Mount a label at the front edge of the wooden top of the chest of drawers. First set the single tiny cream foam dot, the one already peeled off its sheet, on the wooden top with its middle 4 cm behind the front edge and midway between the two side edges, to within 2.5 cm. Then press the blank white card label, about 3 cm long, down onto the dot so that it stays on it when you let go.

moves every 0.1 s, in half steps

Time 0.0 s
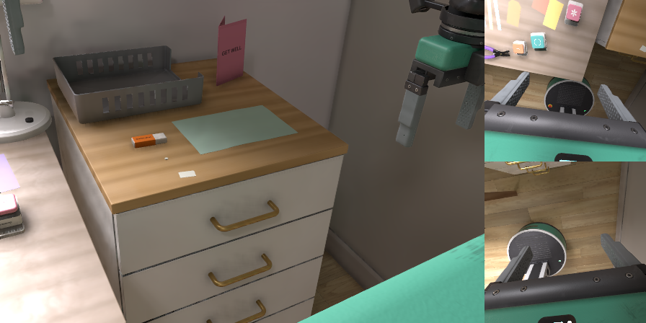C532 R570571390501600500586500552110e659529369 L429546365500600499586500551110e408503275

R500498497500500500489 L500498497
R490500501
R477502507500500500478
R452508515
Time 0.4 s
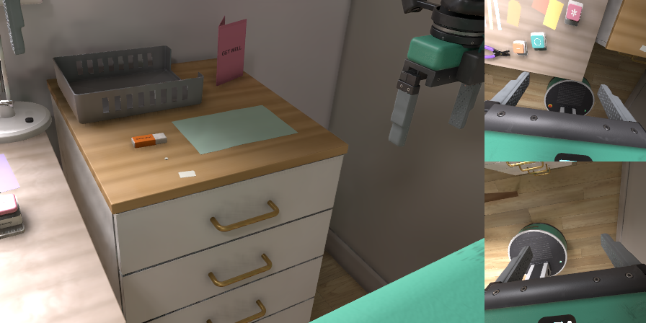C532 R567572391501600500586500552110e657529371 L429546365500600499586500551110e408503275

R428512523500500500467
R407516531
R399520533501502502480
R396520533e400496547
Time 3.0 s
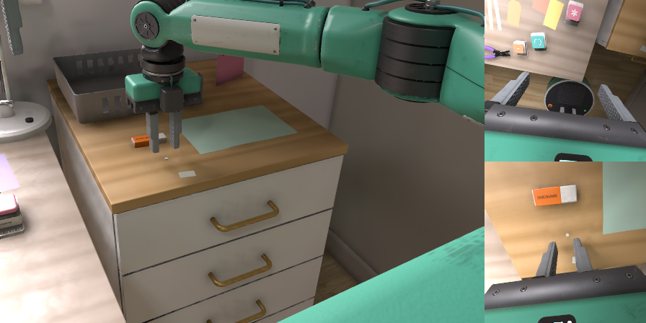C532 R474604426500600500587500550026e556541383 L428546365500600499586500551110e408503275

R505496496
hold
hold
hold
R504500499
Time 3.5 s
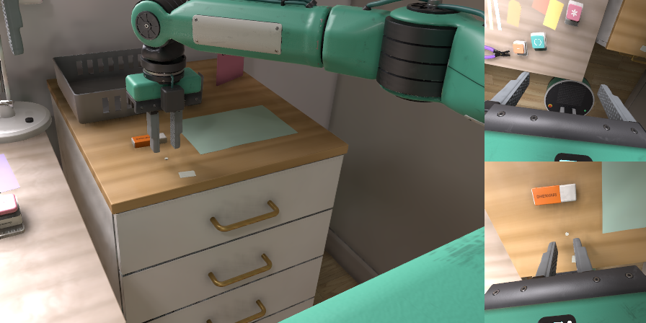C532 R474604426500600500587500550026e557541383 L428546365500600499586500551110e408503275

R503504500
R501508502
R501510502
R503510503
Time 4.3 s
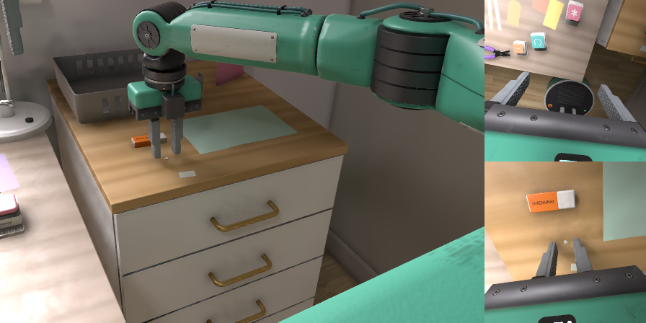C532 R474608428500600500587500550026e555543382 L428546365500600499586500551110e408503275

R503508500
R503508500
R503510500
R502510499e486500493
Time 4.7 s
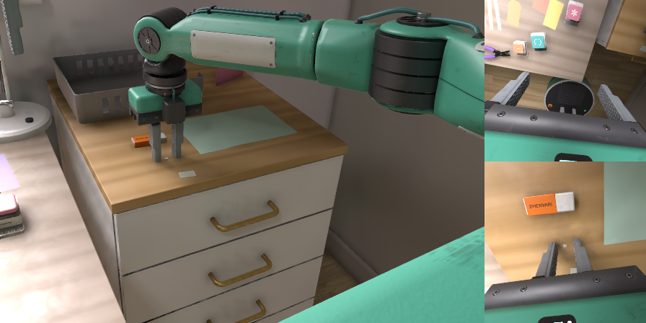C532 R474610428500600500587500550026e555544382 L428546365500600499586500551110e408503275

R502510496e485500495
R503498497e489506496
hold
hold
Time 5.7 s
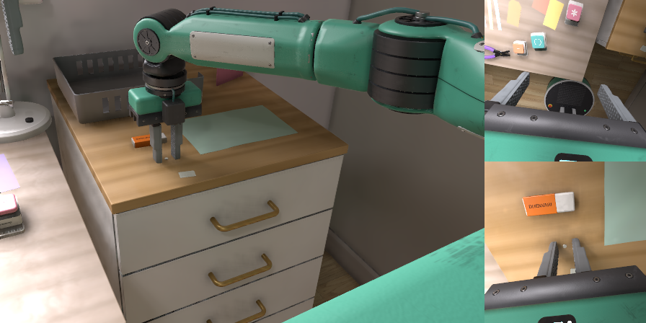C532 R474610428500600500587500550023e554544382 L428546365500600499586500551110e408503275

hold
R503498497500500500497
hold
R503498497500500500497
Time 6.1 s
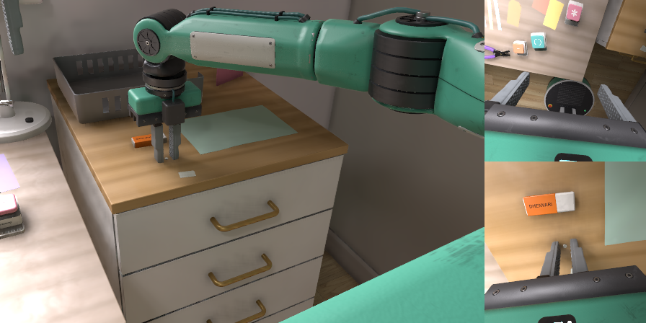C532 R474610428500600500587500550017e554544382 L428546365500600499586500551110e408503275

hold
R502498499500500500497
hold
R503498497500500500497
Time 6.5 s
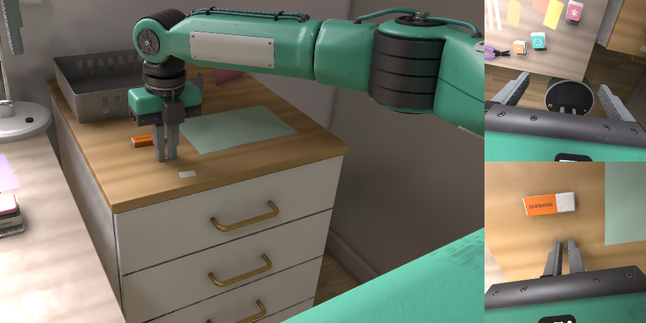C532 R474610428500600500587500550011e554544382 L428546365500600499586500551110e408503275

R503498497
R503498497500500500497
hold
hold
hold
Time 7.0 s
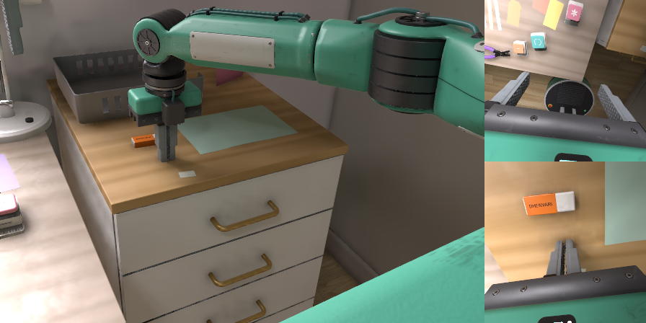C532 R474610428500600500587500550004e554544382 L428546365500600499586500551110e408503275

R507484499
R518470500501500502508
R551470503
R585478506
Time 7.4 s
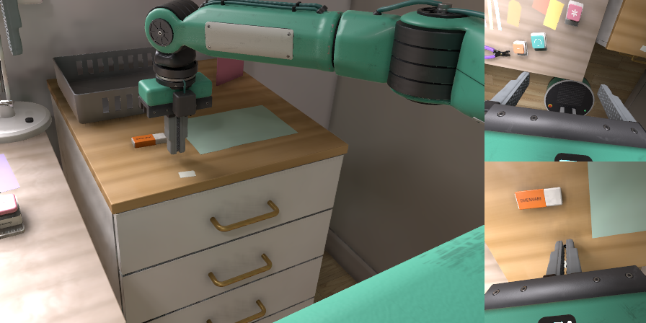C532 R481606428500600501587500550005e561542385 L428546365500600499586500551110e408503275

R606490509
R607500507e603500524
R590516506e580502515
R564524503e549510508
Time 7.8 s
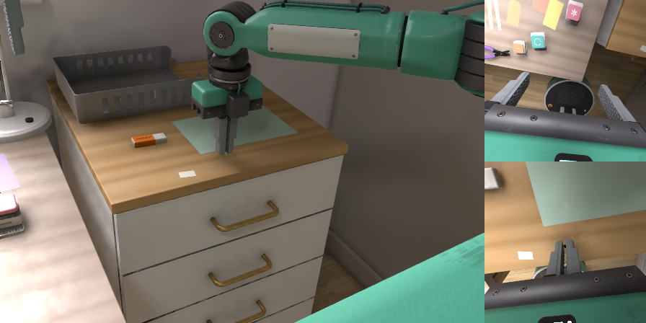C532 R501607430500600500587500550005e583542390 L429546365500600499586500551110e408503275

R534526499
R513518499
R502508499
hold
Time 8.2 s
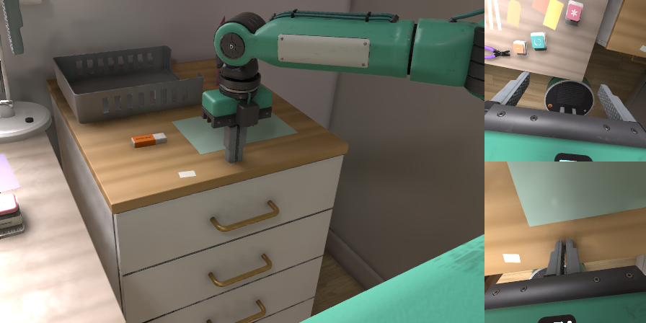C532 R504610430500600500587500550005e587544391 L429546365500600499586500551110e408503275

hold
R500502497500500500510
hold
R502502499
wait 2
R502498499
R502494499500502500500
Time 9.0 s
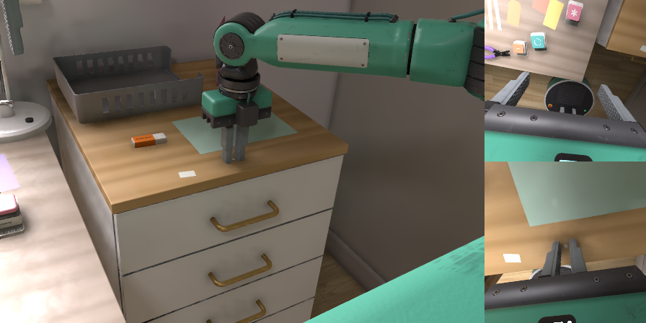C532 R504610430500600500587500550015e587544391 L428546365500600499586500551110e408503275

R502488499500506500500
R500480497500512500500
R497474497500530500500
R495472494500548500500
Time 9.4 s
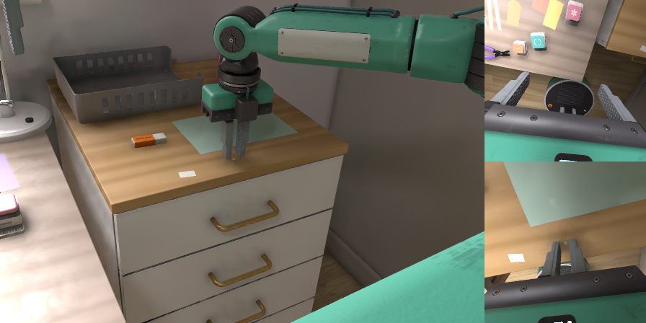C532 R504607430500600500592500540015e587543391 L429546365500600499586500551110e408503275

R488472486500564500500
R480476480500574500497e480488499
R471484472500578500500
R468492469500578500500
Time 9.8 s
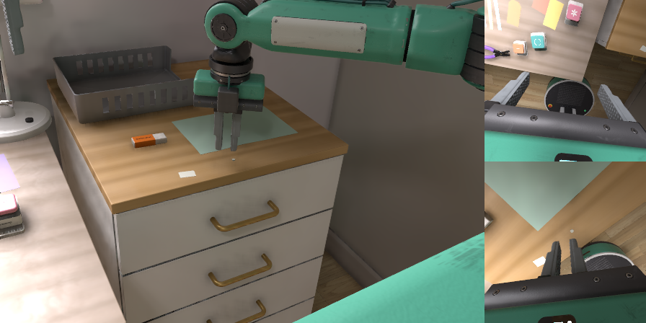C532 R499603427500600500599500490015e585540391 L429546365500600499586500551110e408503275

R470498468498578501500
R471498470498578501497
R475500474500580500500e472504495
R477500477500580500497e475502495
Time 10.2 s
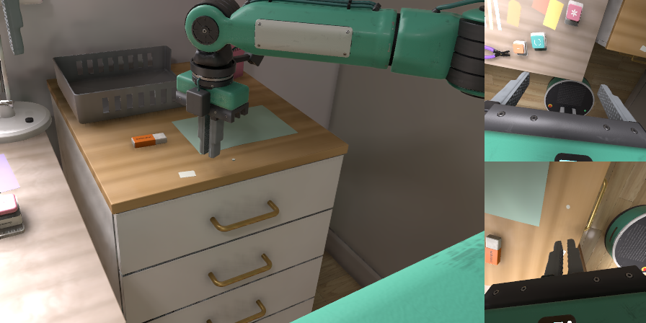C532 R493603421500600500578500437008e580542390 L429546365500600499586500551110e408503275

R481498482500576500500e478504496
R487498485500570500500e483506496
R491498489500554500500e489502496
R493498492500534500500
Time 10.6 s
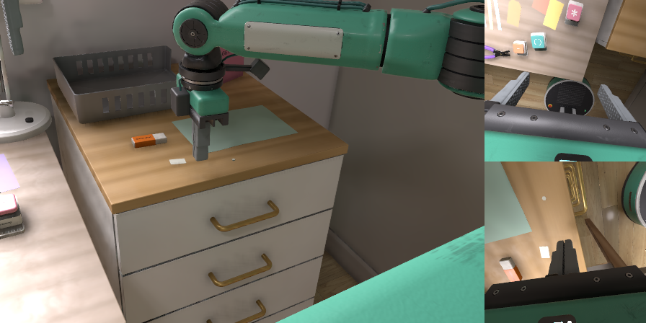C532 R490603418501600500539500408001e578542389 L428546365500600499586500551110e408503275

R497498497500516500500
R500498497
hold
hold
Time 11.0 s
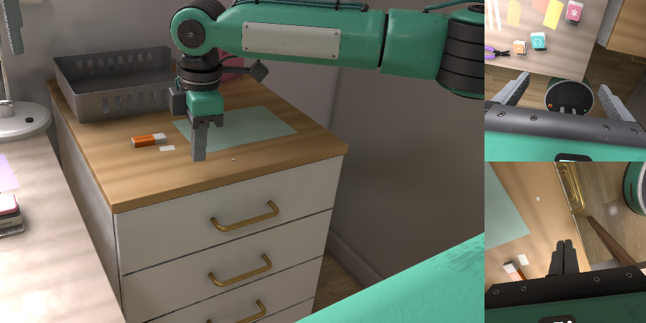C532 R489603418501600500532500405001e577542389 L428546365500600499586500551110e408503275

R495498510
R488498523
R477498544
R466498561
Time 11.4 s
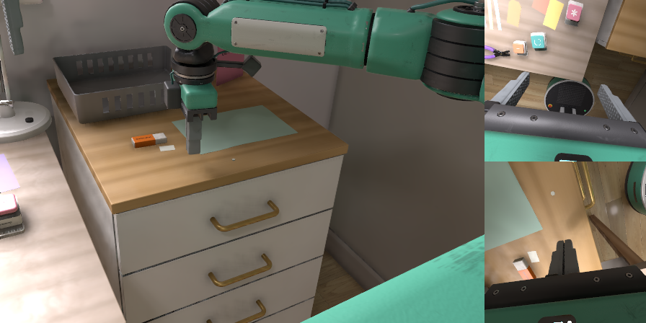C532 R485603425501600500532499405001e572542388 L429546365500600499586500551110e408503275

R460498570
R463498567501500502500
R474498552
R484498533
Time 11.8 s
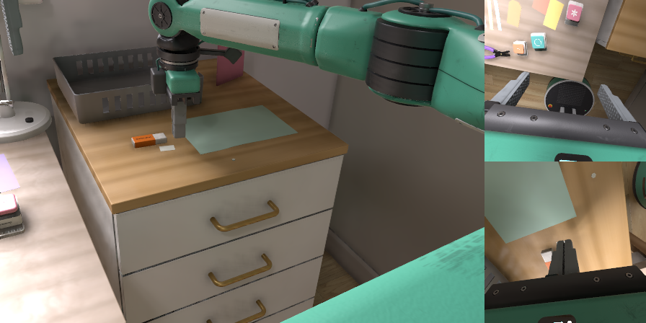C532 R478603437500600499532499405001e554542382 L428546365500600499586500551110e408503275

hold
R500496503
hold
hold
hold
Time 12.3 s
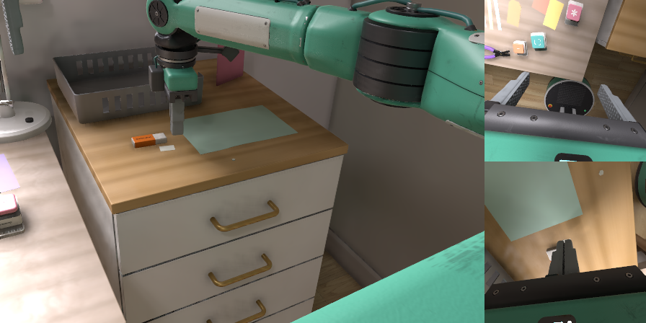C532 R477603439500600500532500405001e549542379 L428546365500600499586500551110e408503275

hold
hold
R503498495
hold
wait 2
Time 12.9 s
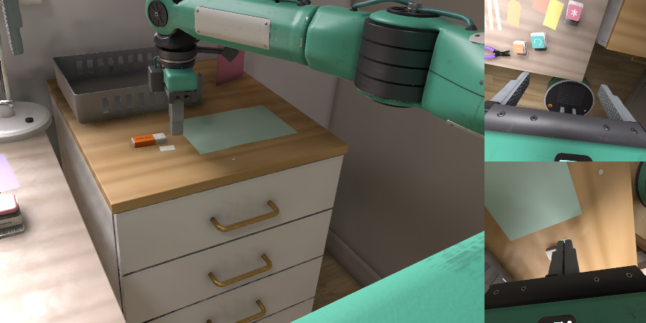C532 R477603439500600500532500405001e550542380 L428546365500600499586500551110e408503275

R504512499500500497500
R506528500502500496500
R506534498502500496500
R506530498502500496500
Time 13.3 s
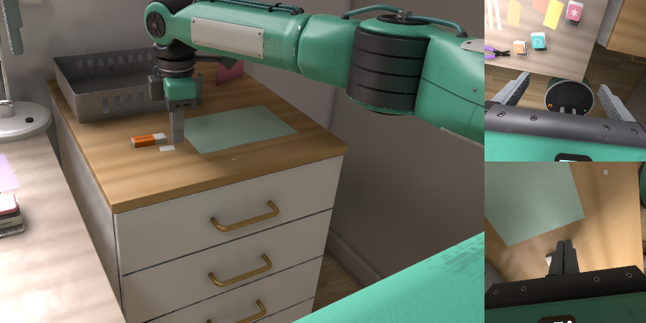C532 R478608439502600500532500405001e547544378 L428546365500600499586500551110e408503275

R505520496
R503514495
R499508490
R494508484500498500500
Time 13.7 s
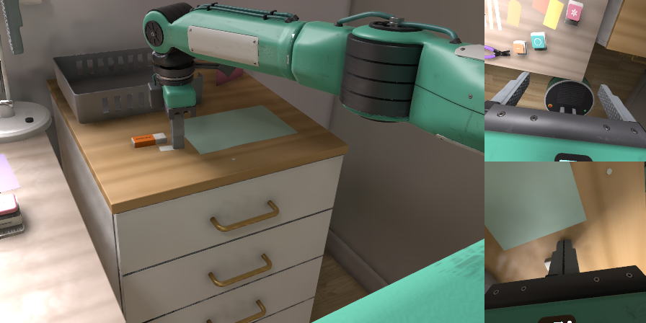C532 R478610439503600501532500405001e545545377 L429546364500600500586500551110e408503275

R486508472500496500500
R480508462500494500500e499504498
R475508453500492500500e493502498
R468508448500492500500e488504492
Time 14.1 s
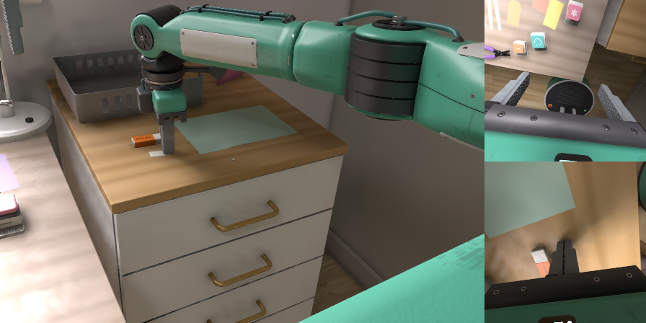C532 R473610433503600502536500407000e546545377 L429546365500600499586500551110e408503275

R465508445498492501500e482508492
R465508445497490500500
R467508447499490498500
R465508445500490500500
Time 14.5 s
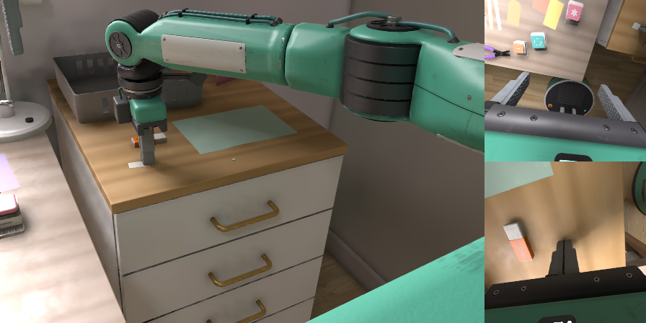C532 R466610423504600501542500409000e544545376 L428546365500600499586500551110e408503275

R467508444500490500500
R468508445500490500500
R469508450500492500500
R473508457500492500500
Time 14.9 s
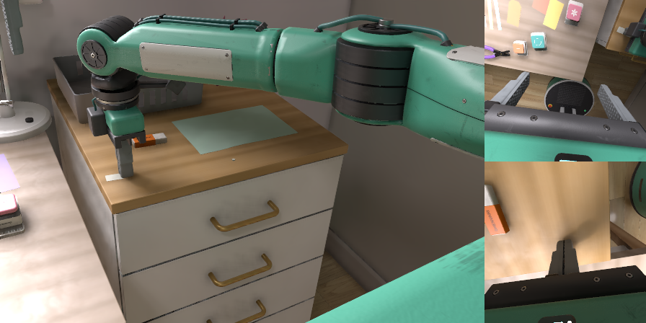C532 R459610413503600502548500412000e542546374 L428546365500600499586500551110e408503275

R482508468
R492508478
R497508487497498500500
hold
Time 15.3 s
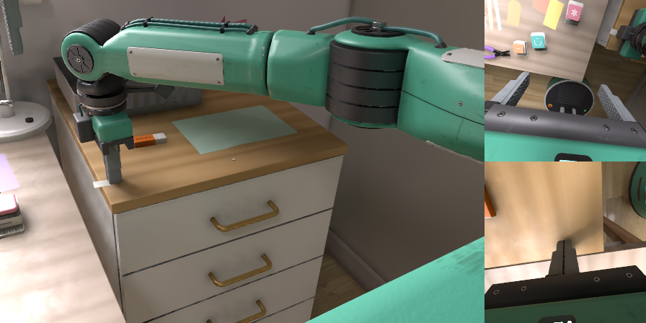C532 R456610409503600502550500413000e540546373 L428546365500600499586500551110e408503275

hold
R502508496500500500500
R503508495
R506508492500494500500
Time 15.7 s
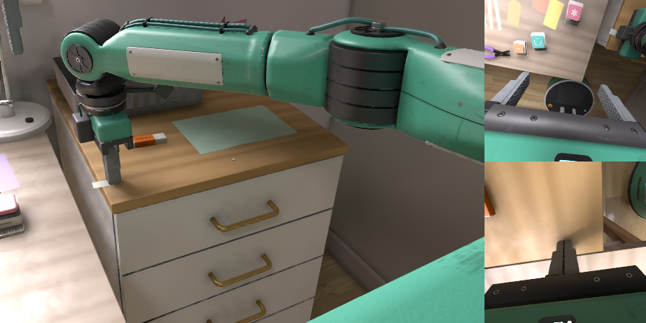C532 R456610409503600502550500413000e540546373 L428546365500600499586500551110e408503275

R511508488500486500500e508500506
R515508487500482500500
R516508488499484498500
R512508492499490498500
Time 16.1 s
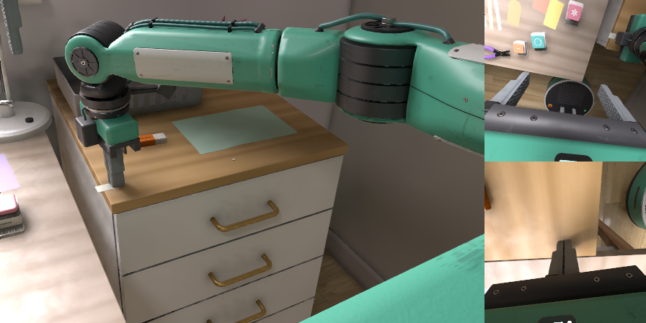C532 R457610407503600502559500420000e543545375 L428546365500600499586500551110e408503275

hold
R505508496
hold
R505506496
R505500496
R503494497
R499488496
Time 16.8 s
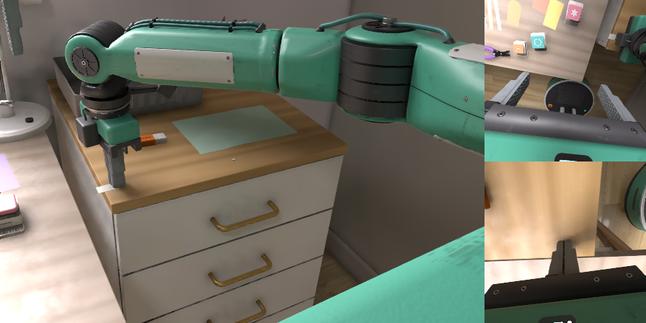C532 R457610407503600502560500420001e544545376 L428546365500600499586500551110e408503275

R495482494500500500522
R492486491498504501500
R489494488498510501516
R480498483498514504500
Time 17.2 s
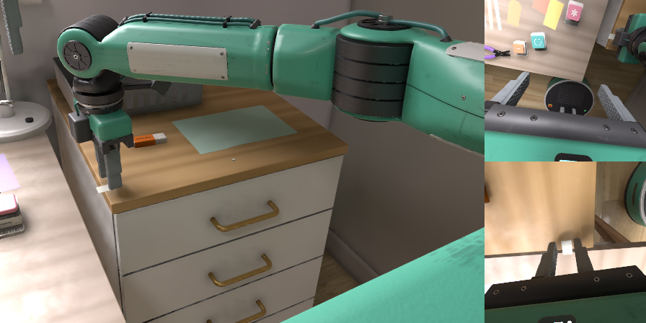C532 R455608405503600501556499417027e542544375 L428546365500600499586500551110e408503275

R474498480498514504500
R479504482498512504500
R485512486498508501500
R496512495
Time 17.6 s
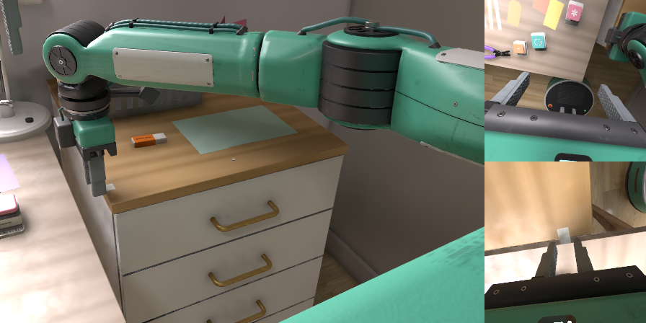C532 R450610402501600500550499413027e538546372 L428546365500600499586500551110e408503275

R500508497
R504504499501500502500
hold
hold
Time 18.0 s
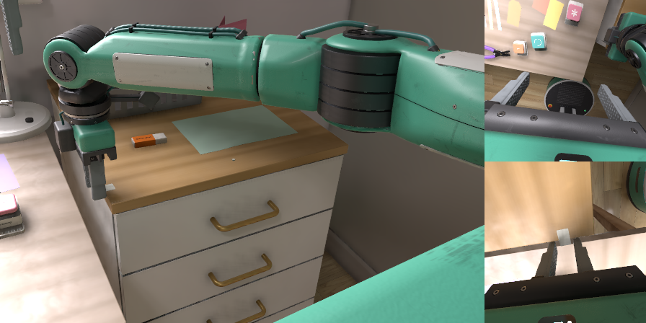C532 R450611402500600500550500413027e538546372 L428546365500600499586500551110e408503275

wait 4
R503496500
hold
hold
hold
R503498497500500500497
hold
hold
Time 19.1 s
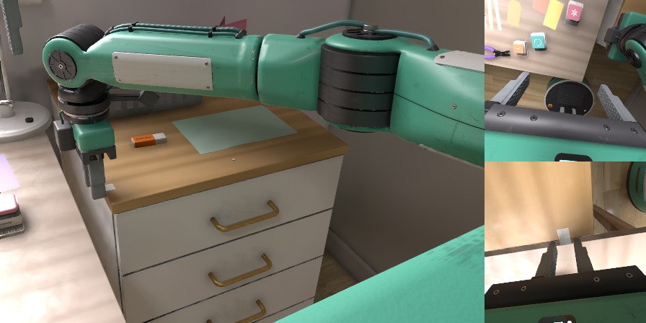C532 R450611402500600500550500413027e538546371 L428546365500600499586500551110e408503275

R503498500
hold
R504498499500500500497
hold
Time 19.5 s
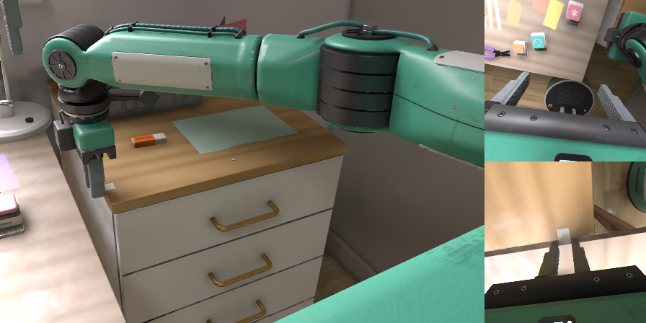C532 R450611402501600500550500413021e538546371 L428546365500600499586500551110e408503275

R503498497500500500497
R502498499
R502498499498500501497
hold
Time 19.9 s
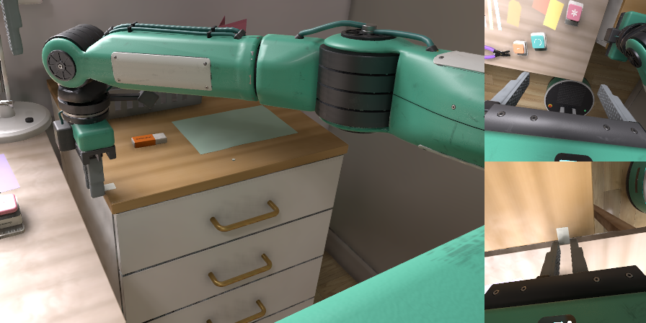C532 R450611402500600500550499413017e537546371 L428546365500600499586500551110e408503275

hold
R504498499501500502496
R504498499501500502509
hold
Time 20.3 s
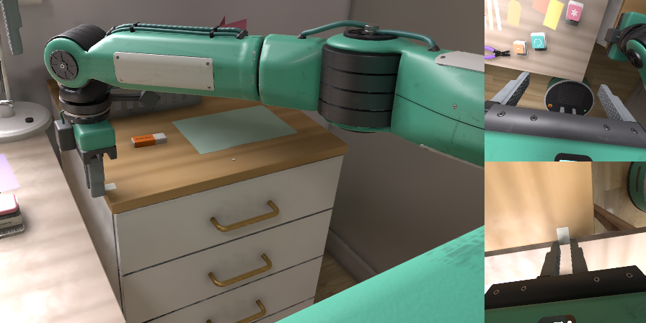C532 R450611402500600500550500413017e538546372 L428546365500600499586500551110e408503275

hold
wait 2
R504484499
R510468502
R532454515e524476521
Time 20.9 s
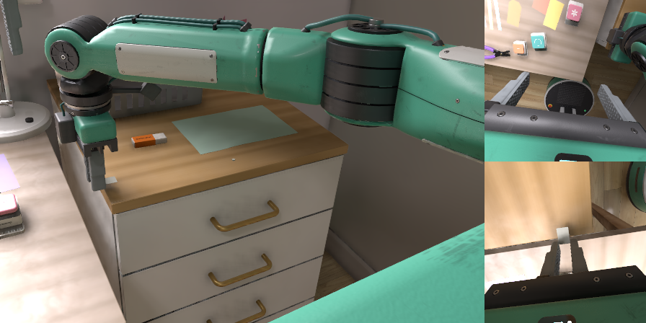C532 R451607402500600500550500413017e539545373 L428546365500600499586500551110e408503275

R558454529e550474536
R582466542e569484546
R595488548499500498500e577498542
R599498549e585504537
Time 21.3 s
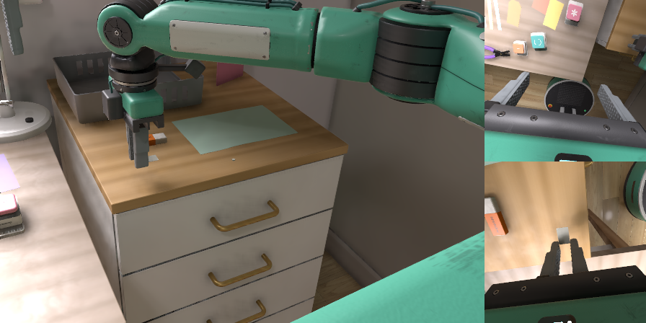C532 R468602412500600500550500413017e554541382 L428546365500600499586500551110e408503275

R599500549e584500533
R600500551
R600500551
R595500548
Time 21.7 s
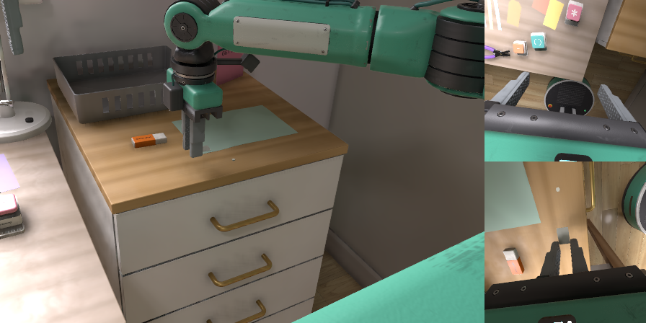C532 R489602422500600500550500413017e573541389 L428546365500600499586500551110e408503275

R585500543
R563500530
R541500520
R518500508
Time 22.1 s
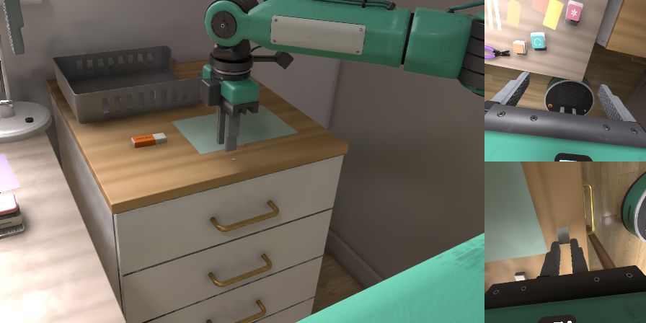C532 R501602428500600500550500413017e585542391 L429546365500600499586500551110e408503275

R507498502
hold
hold
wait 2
R497498497
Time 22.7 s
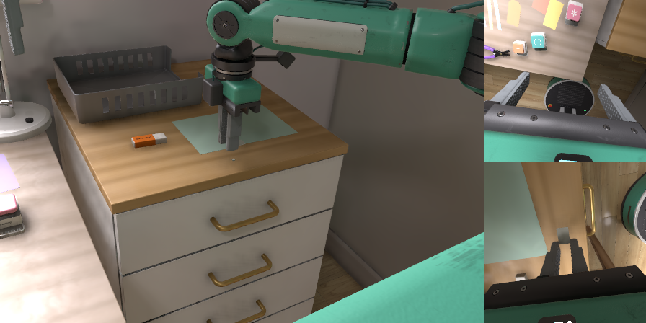C532 R501602429500600500550499413017e586542391 L429546365500600499586500551110e408503275

hold
hold
hold
R500510497498500504500e499506498
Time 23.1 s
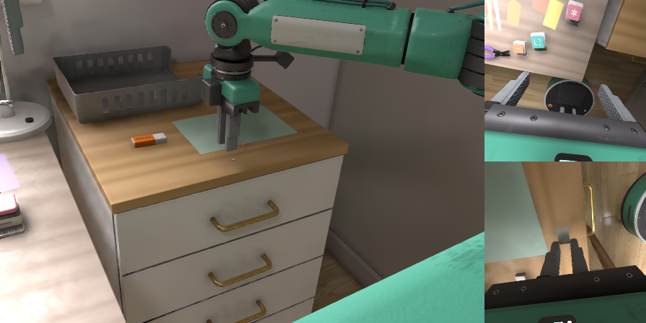C532 R501603428500600500550500413017e585542391 L429546365500600499586500551110e408503275

R500522497495500510500e503510500
R497530497493500514500e507520499
R497532497493502514500
R499524496
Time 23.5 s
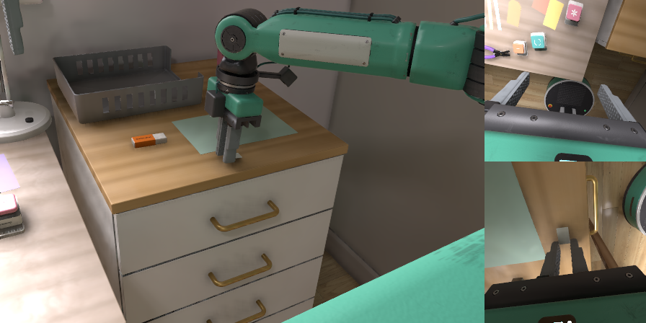C532 R500609428492600495549500413017e588545390 L429546365500600499586500551110e408503275

R500514497
hold
hold
hold
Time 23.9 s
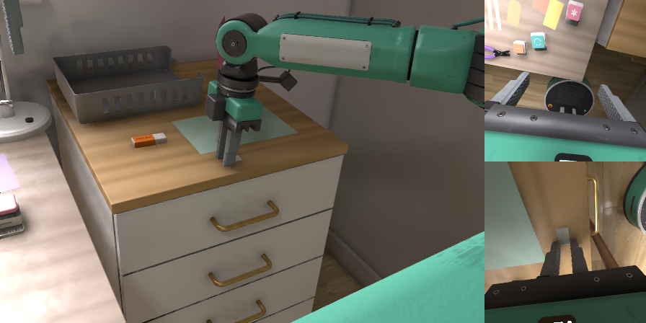C532 R500610428491600495549500413017e588547390 L429546365500600499586500551110e408503275

R502500499498500501510
R502500499498500501506
hold
hold
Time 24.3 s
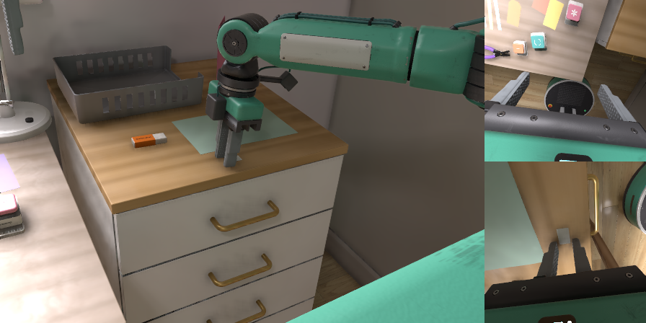C532 R500610428491599494549500413023e588547390 L429546365500600499586500551110e408503275

hold
R500500497
R500498497
R500492497
R500484497502500499500
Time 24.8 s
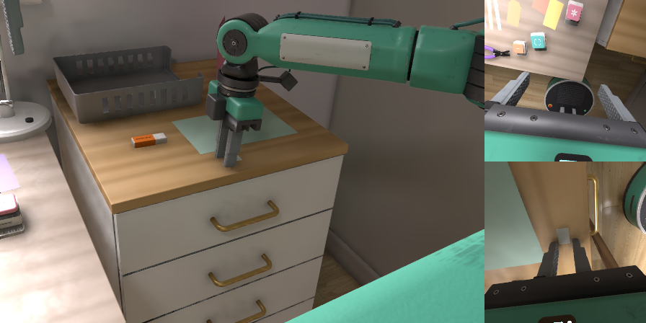C532 R500610428491599494549500413023e588547390 L429546365500600499586500551110e408503275

R504480499503500495500
R508480503505500490497
R512484505508500488500
R515490508508500488497
